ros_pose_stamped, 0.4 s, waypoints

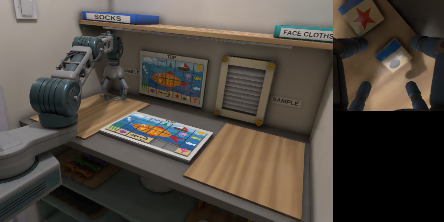R 722 145 39, -1 0 -100, -3 -100 0, 96, tips 0 -56 158, 59 0 158, 0 59 158, -59 0 158. Base. Camera -266 -631 455, 84 40 -37, 45 -89 6
pose: {position: {x: 0.7216, y: 0.1446, z: 0.0386}, orientation: {x: -1.000, y: 0.015, z: 0.003, w: 0.001}}
gripper: {position: 0.0962}
thumb: {thumb_x: 0.0000, thumb_y: -0.0564, thumb_z: 0.1579}
index: {index_x: 0.0595, index_y: 0.0000, index_z: 0.1579}
middle: {middle_x: 0.0000, middle_y: 0.0588, middle_z: 0.1579}
ring: {ring_x: -0.0586, ring_y: 0.0000, ring_z: 0.1577}
base: {forward: 0.0000, left: 0.0000, turn_left: 0.000}

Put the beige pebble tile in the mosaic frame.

pose: {position: {x: 0.7360, y: 0.1448, z: 0.0439}, orientation: {x: -1.000, y: 0.028, z: 0.001, w: 0.000}}
gripper: {position: 0.0631}
thumb: {thumb_x: 0.0000, thumb_y: -0.0409, thumb_z: 0.1579}
index: {index_x: 0.0412, index_y: 0.0000, index_z: 0.1580}
middle: {middle_x: 0.0000, middle_y: 0.0411, middle_z: 0.1579}
ring: {ring_x: -0.0406, ring_y: 0.0000, ring_z: 0.1578}
